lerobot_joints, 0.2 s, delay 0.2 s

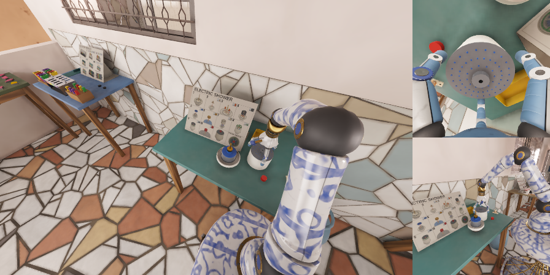R joints -8 29 -6 101 5 48 -7, 532 33 910, 3 1 -100, 99 12 3, 133, tips 0 -74 147, 64 37 147, -65 37 147. Torso joints 506. Base. Camera 14 177 1528, 63 22 -75, 33 -94 0
{"j1.pos": -8.5, "j2.pos": 29.3, "j3.pos": -6.0, "j4.pos": 101.0, "j5.pos": 4.5, "j6.pos": 48.5, "j7.pos": -6.8, "grip.pos": 94, "thumb_x.pos": 0.0, "thumb_y.pos": -74.4, "thumb_z.pos": 147.0, "index_x.pos": 64.3, "index_y.pos": 37.4, "index_z.pos": 146.7, "middle_x.pos": -64.9, "middle_y.pos": 37.2, "middle_z.pos": 146.5, "t1.pos": 505.8, "forward.pos": 0.0, "left.pos": 0.0, "turn_left.pos": 0.0}

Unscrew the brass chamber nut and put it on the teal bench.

{"j1.pos": -8.6, "j2.pos": 26.5, "j3.pos": -6.2, "j4.pos": 99.2, "j5.pos": 4.0, "j6.pos": 53.1, "j7.pos": -6.4, "grip.pos": 94, "thumb_x.pos": 0.0, "thumb_y.pos": -74.3, "thumb_z.pos": 147.0, "index_x.pos": 64.4, "index_y.pos": 37.5, "index_z.pos": 146.7, "middle_x.pos": -64.9, "middle_y.pos": 37.1, "middle_z.pos": 146.6, "t1.pos": 505.7, "forward.pos": 0.0, "left.pos": 0.0, "turn_left.pos": 0.0}
